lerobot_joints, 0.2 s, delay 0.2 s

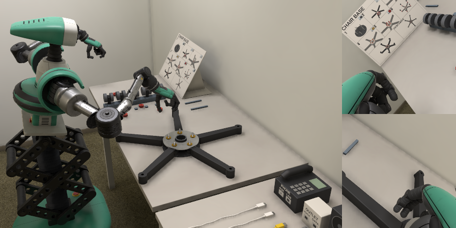R joints 77 65 -56 122 53 -85 61, 538 -243 128, 2 0 -100, 98 -18 1, 48, tips 15 15 125, 24 78 126, 6 77 126, -10 40 66, -21 39 59. L joints 112 123 -80 124 104 -70 -13, 356 462 182, 1 1 -100, -97 26 -1, 21, tips 17 -22 107, 17 -72 108, 7 -44 75, -9 -40 66, -22 -39 60. Torso joints 164. Base. Camera -22 -1784 954, 31 83 -46, 93 -37 -3
{"right_j1.pos": 77.4, "right_j2.pos": 65.0, "right_j3.pos": -56.3, "right_j4.pos": 121.5, "right_j5.pos": 52.6, "right_j6.pos": -85.5, "right_j7.pos": 60.6, "right_grip.pos": 50, "right_thumb_x.pos": 15.2, "right_thumb_y.pos": 14.9, "right_thumb_z.pos": 124.5, "right_index_x.pos": 23.7, "right_index_y.pos": 77.9, "right_index_z.pos": 125.7, "right_middle_x.pos": 6.4, "right_middle_y.pos": 77.4, "right_middle_z.pos": 125.6, "right_ring_x.pos": -10.0, "right_ring_y.pos": 40.0, "right_ring_z.pos": 65.8, "right_little_x.pos": -21.1, "right_little_y.pos": 38.8, "right_little_z.pos": 59.5, "left_j1.pos": 111.6, "left_j2.pos": 122.8, "left_j3.pos": -79.8, "left_j4.pos": 124.2, "left_j5.pos": 103.8, "left_j6.pos": -69.9, "left_j7.pos": -13.5, "left_grip.pos": 22, "left_thumb_x.pos": 17.0, "left_thumb_y.pos": -21.8, "left_thumb_z.pos": 106.8, "left_index_x.pos": 16.9, "left_index_y.pos": -71.6, "left_index_z.pos": 107.9, "left_middle_x.pos": 6.6, "left_middle_y.pos": -44.0, "left_middle_z.pos": 74.8, "left_ring_x.pos": -9.5, "left_ring_y.pos": -40.3, "left_ring_z.pos": 65.7, "left_little_x.pos": -21.6, "left_little_y.pos": -39.1, "left_little_z.pos": 59.8, "t1.pos": 164.2, "forward.pos": 0.0, "left.pos": 0.0, "turn_left.pos": 0.0}

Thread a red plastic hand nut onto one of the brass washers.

{"right_j1.pos": 79.7, "right_j2.pos": 52.3, "right_j3.pos": -58.3, "right_j4.pos": 114.5, "right_j5.pos": 57.9, "right_j6.pos": -77.5, "right_j7.pos": 39.6, "right_grip.pos": 44, "right_thumb_x.pos": 15.2, "right_thumb_y.pos": 16.7, "right_thumb_z.pos": 124.6, "right_index_x.pos": 23.7, "right_index_y.pos": 76.1, "right_index_z.pos": 125.7, "right_middle_x.pos": 6.3, "right_middle_y.pos": 75.9, "right_middle_z.pos": 125.6, "right_ring_x.pos": -10.0, "right_ring_y.pos": 40.0, "right_ring_z.pos": 66.8, "right_little_x.pos": -21.1, "right_little_y.pos": 39.8, "right_little_z.pos": 59.5, "left_j1.pos": 111.6, "left_j2.pos": 122.8, "left_j3.pos": -80.0, "left_j4.pos": 124.1, "left_j5.pos": 103.8, "left_j6.pos": -69.8, "left_j7.pos": -13.5, "left_grip.pos": 22, "left_thumb_x.pos": 16.5, "left_thumb_y.pos": -22.4, "left_thumb_z.pos": 107.2, "left_index_x.pos": 16.7, "left_index_y.pos": -71.0, "left_index_z.pos": 107.7, "left_middle_x.pos": 6.0, "left_middle_y.pos": -43.7, "left_middle_z.pos": 74.5, "left_ring_x.pos": -9.5, "left_ring_y.pos": -39.6, "left_ring_z.pos": 65.4, "left_little_x.pos": -21.3, "left_little_y.pos": -39.2, "left_little_z.pos": 59.2, "t1.pos": 164.6, "forward.pos": 0.1, "left.pos": 0.2, "turn_left.pos": 0.0}
